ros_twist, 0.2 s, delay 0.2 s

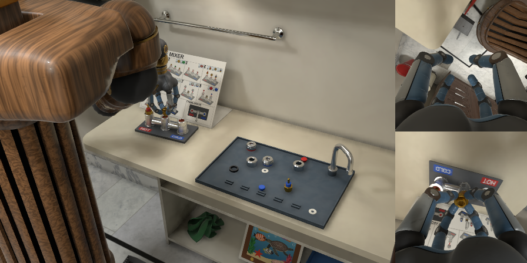R 750 76 116, -1 -1 -100, 58 82 -1, 29, tips 0 -23 178, 24 1 178, 0 25 179, -24 1 179. L 437 300 275, 0 0 -100, -26 -96 0, 60, tips 0 40 179, 39 0 179, 0 -40 179, -40 0 179. Base. Camera -692 -786 1067, 75 37 -54, 40 -91 -6

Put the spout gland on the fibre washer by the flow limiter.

right_twist: {linear: {x: 0.005, y: 0.004, z: -0.013}, angular: {x: 0.00, y: -0.01, z: 0.04}}
right_gripper: {position: 0.014}
right_thumb: {thumb_x: 0.000, thumb_y: 0.000, thumb_z: 0.000}
right_index: {index_x: 0.000, index_y: 0.000, index_z: 0.000}
right_middle: {middle_x: 0.000, middle_y: 0.000, middle_z: 0.000}
right_ring: {ring_x: 0.000, ring_y: 0.000, ring_z: 0.000}
left_twist: {linear: {x: 0.000, y: 0.000, z: 0.000}, angular: {x: 0.00, y: 0.00, z: 0.00}}
left_gripper: {position: 0.060}
left_thumb: {thumb_x: 0.000, thumb_y: 0.000, thumb_z: 0.000}
left_index: {index_x: 0.000, index_y: 0.000, index_z: 0.000}
left_middle: {middle_x: 0.000, middle_y: 0.000, middle_z: 0.000}
left_ring: {ring_x: 0.000, ring_y: 0.000, ring_z: 0.000}
cmd_vel: {linear: {x: 0.000, y: 0.000}, angular: {z: 0.00}}
